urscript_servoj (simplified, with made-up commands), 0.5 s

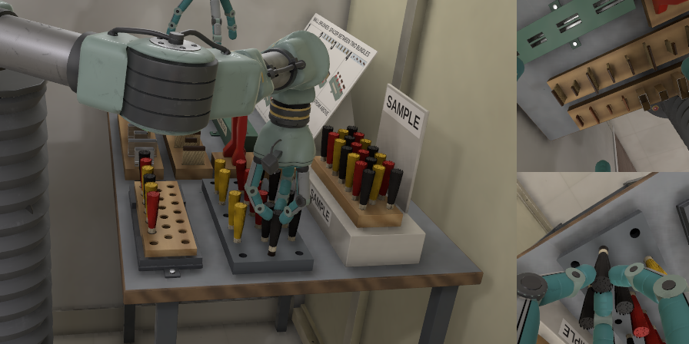R joints 85 43 -90 88 -126 104 77, 550 -271 100, 0 0 -100, -42 91 0, 14, tips 0 -16 146, 12 7 146, -13 8 145. L joints 106 39 -98 81 -116 115 -87, 566 267 248, 0 0 -100, 0 -100 0, 142, tips 0 82 147, 71 -41 147, -71 -41 147. Torso joints 319. Base. Camera 188 -1100 557, 33 85 -40, 94 -32 10
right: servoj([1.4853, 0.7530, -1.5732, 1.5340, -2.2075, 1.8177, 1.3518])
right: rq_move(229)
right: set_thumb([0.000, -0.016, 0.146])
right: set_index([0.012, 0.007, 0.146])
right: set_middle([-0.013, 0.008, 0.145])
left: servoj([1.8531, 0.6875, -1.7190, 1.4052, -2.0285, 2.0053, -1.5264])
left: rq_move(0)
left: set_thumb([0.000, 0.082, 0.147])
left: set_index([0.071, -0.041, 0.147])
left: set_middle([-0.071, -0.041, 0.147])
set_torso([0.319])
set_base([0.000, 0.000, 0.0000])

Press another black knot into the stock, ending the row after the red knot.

right: servoj([1.5636, 0.8540, -1.5426, 1.8728, -2.2048, 1.9407, 1.5272])
right: rq_move(255)
right: set_thumb([0.000, 0.000, 0.137])
right: set_index([-0.006, -0.005, 0.134])
right: set_middle([0.005, -0.003, 0.134])
set_base([0.000, 0.000, 0.0005])
